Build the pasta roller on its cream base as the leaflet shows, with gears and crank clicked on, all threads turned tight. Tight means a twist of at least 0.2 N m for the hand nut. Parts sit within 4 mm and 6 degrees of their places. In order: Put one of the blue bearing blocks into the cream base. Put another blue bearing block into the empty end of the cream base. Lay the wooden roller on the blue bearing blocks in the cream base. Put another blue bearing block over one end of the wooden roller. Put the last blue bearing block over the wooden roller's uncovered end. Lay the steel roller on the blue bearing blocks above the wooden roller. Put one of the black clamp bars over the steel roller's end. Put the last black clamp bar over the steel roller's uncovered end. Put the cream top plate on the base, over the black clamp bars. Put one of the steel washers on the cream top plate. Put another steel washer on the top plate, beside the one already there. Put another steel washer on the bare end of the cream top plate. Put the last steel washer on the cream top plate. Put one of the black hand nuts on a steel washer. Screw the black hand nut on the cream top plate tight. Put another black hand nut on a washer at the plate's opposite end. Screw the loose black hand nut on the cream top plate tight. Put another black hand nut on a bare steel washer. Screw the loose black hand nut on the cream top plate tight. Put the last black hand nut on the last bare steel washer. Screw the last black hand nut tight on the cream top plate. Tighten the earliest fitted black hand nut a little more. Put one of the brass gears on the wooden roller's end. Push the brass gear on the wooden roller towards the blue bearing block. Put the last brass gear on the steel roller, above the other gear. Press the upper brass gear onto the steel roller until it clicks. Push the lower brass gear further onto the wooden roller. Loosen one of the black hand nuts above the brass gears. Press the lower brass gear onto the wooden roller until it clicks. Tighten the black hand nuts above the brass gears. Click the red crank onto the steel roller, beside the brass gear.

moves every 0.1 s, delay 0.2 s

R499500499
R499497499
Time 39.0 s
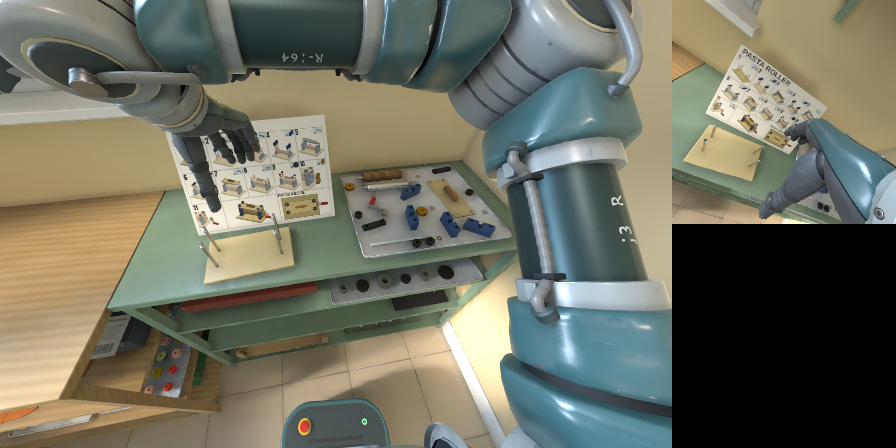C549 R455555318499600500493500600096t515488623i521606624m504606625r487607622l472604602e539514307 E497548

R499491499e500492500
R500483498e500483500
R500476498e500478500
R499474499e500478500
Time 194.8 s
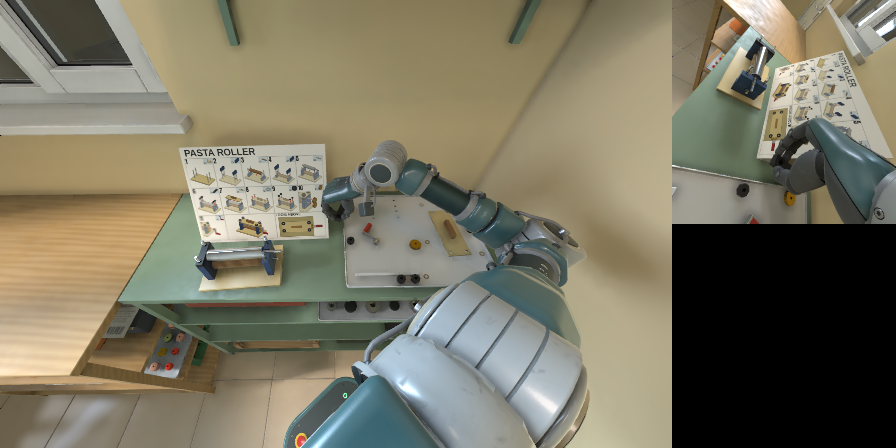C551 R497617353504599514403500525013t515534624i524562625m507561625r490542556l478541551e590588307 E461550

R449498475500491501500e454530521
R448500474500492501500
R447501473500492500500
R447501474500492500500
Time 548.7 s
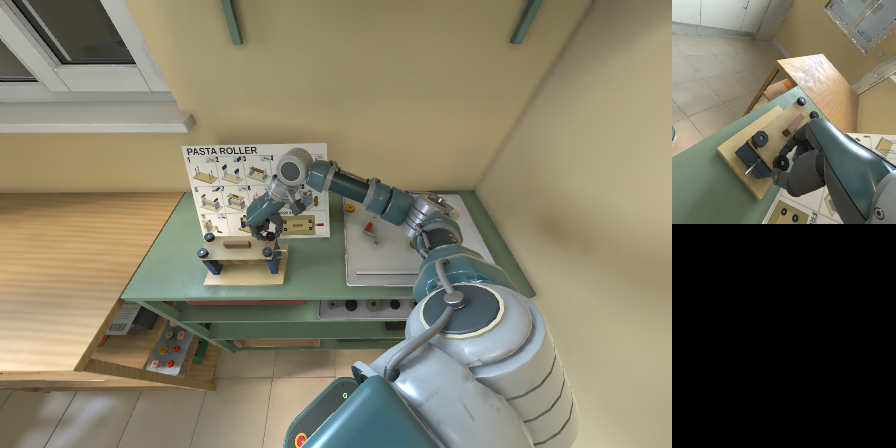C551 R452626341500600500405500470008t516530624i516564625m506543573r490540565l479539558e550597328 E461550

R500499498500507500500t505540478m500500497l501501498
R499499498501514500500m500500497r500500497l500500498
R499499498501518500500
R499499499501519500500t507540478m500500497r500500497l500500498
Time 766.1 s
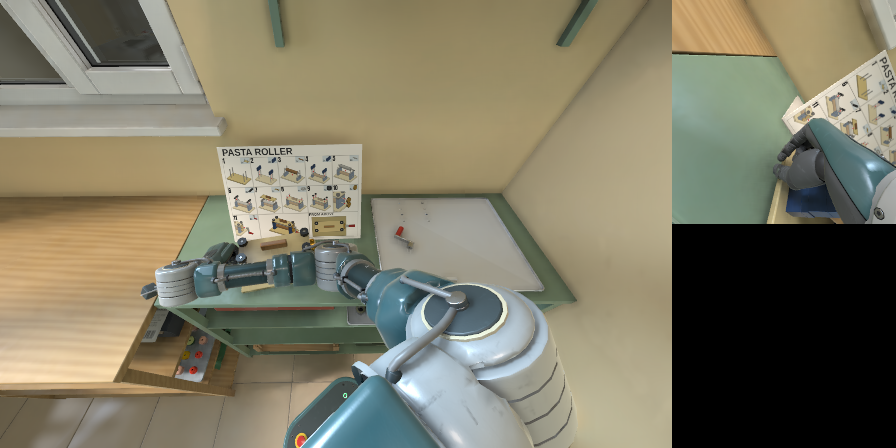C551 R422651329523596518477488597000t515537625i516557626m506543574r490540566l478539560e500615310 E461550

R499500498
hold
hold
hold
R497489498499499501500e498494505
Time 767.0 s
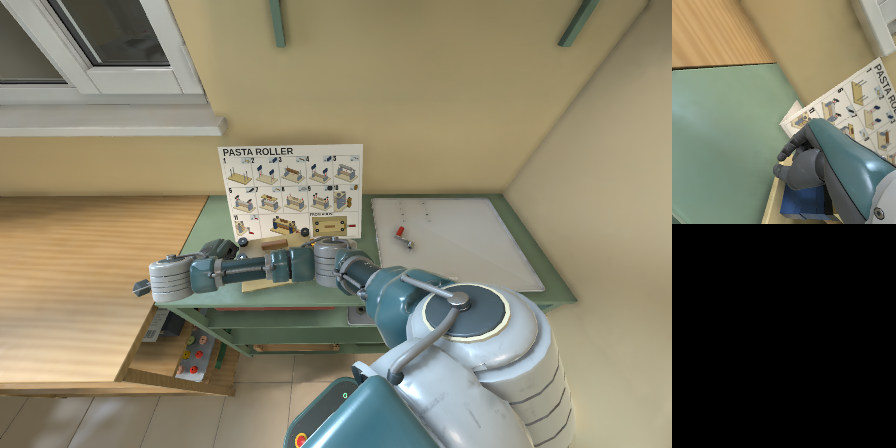C551 R420645328520597516474489596000t515537625i516557626m506543574r490540566l478539560e499613312 E461550

R509451492490485508500t500487500i499513500e519489518
R516456495491485508500t500488500i499512500
R520463500492487507500
R518473503494491505500
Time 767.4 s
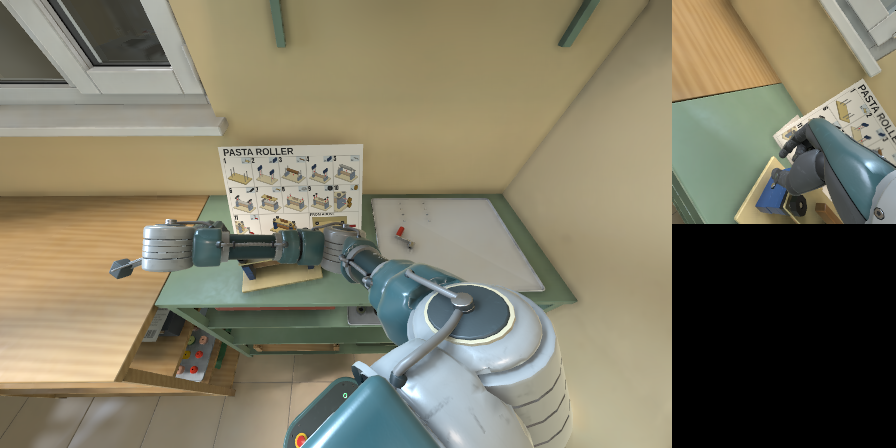C551 R422625326507599507458497591011t515528625i515566626m506544575r490540566l478539560e503609318 E461550

R513482503496494503500
R506491501
R501497499
hold
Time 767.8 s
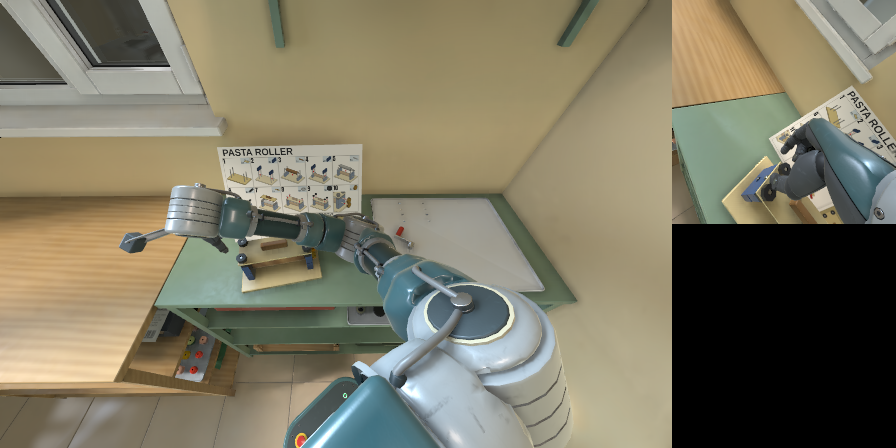C551 R428614327500600500447500585019t515523625i515571626m506544575r490540566l478539560e512606322 E461550

hold
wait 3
R501500499
hold
hold
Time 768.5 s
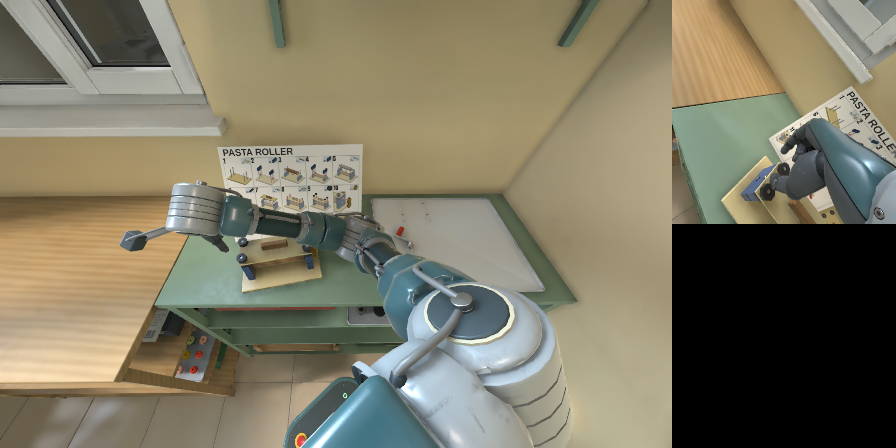C551 R428614327500600500447500585019t515523625i515571626m506544575r490540566l478539560e512606323 E461550

hold
B497497500
B488489501
B475478501
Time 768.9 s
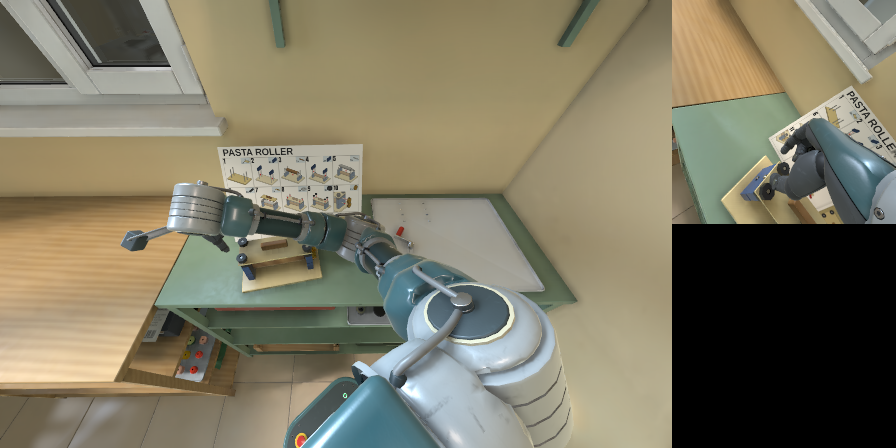C551 R428614327500600500447500585019t515523625i515571626m506544575r490540566l478539560e512606323 E461550

B465470501
B461466501
B465469501
B474476501
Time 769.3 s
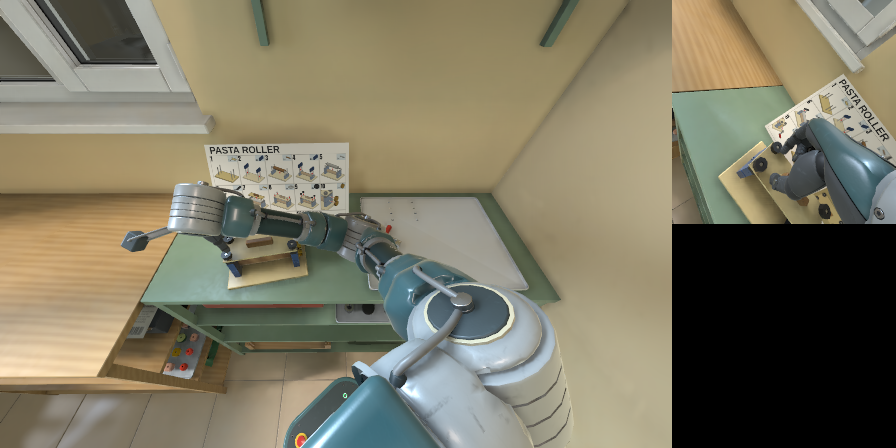C551 R429614327500600500447500585019t515523625i515571626m506544575r490540566l478539560e510606323 E461550

B486488501
hold
R496500499
hold
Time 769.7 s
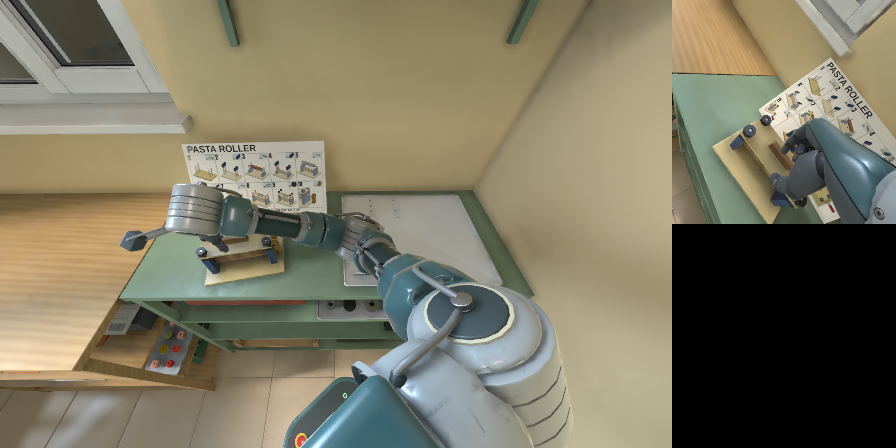C551 R427614327500600500447500585019t515523625i515571626m506544575r490540566l478539560e510606323 E461550

hold
hold
hold
hold
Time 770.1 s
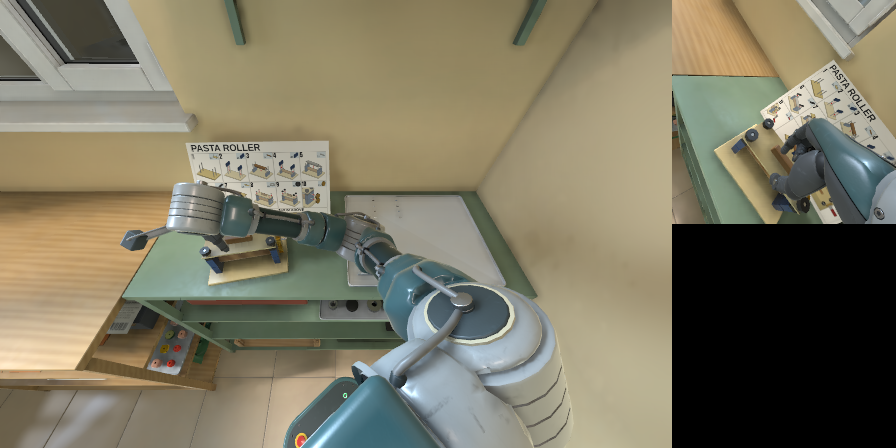C551 R428614327500600500447500585019t515523625i515571626m506544575r490540566l478539560e513606323 E461550

hold
hold
R502499499
R511498503500501500500
